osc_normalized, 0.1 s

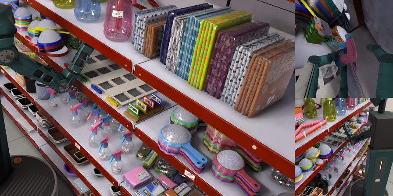R 272 526 517, -9 98 -20, 88 17 44, 66, tips 0 -26 153, 63 37 152, -22 12 154. Base. Camera 940 -1126 1315, -14 82 -56, 96 25 12

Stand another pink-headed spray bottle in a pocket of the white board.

[0.102, 0.114, -0.010, -0.015, -0.019, -0.050, 0.31, 0.000, 0.000, 0.000, 0.000, 0.000, 0.000, 0.000, 0.000, 0.000, 0.000, 0.000, 0.000]
